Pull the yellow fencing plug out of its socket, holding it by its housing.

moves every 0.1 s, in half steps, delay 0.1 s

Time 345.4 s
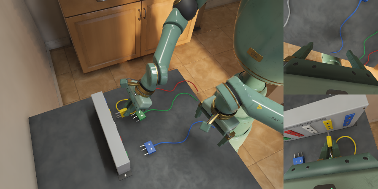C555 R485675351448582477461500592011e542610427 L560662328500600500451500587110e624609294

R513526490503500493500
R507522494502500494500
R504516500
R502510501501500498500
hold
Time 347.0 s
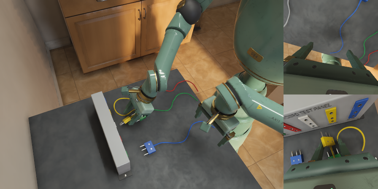C555 R489681348453586480461500592045e544610422 L560662328500600501451500587110e624609294

R537438516e488510554
R544422519e488508554
R547418518e492506544
R541426515
R533440514
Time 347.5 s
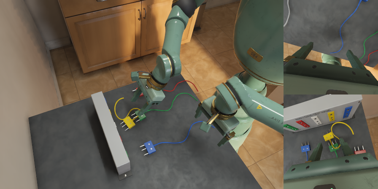C555 R498664352452585479461500592056e542612435 L560662328500600501451500587110e624609294

R518466508
hold
R502498501
R500498500
hold
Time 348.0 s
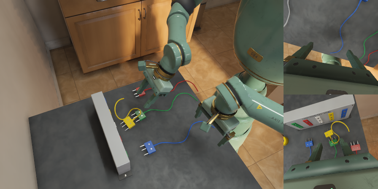C555 R503656354453586480461500592056e542613437 L560662328500600501451500587110e624609294

hold
hold
hold
hold
hold
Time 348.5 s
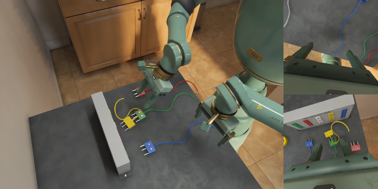C555 R502656354453586480461500592056e542613437 L560662328500600501451500587110e624609294

hold
hold
hold
hold
hold
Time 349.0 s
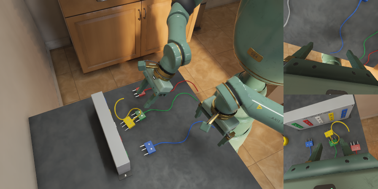C555 R502656354453586480461500592056e542613437 L560662328500600501451500587110e624609294

done
